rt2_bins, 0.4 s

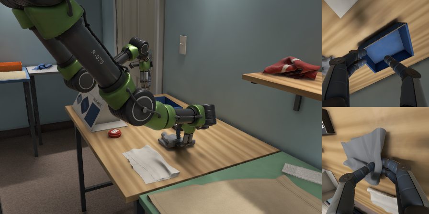R 626 58 30, 0 43 -90, -1 -90 -43, 0, tips 0 -8 143, 12 9 145, -12 10 146. L 658 436 187, 14 0 -99, 65 75 9, 40, tips 0 29 146, 12 -28 147, -12 -28 147. Base. Camera 22 -824 537, 47 82 -32, 87 -49 3

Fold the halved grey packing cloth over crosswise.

0 128 126 129 113 128 128 208 128 110 133 128 143 131 128 143 131 128 128 128 128 128 128 175 128 128 128 128 128 128 128 128 128 128 128 128
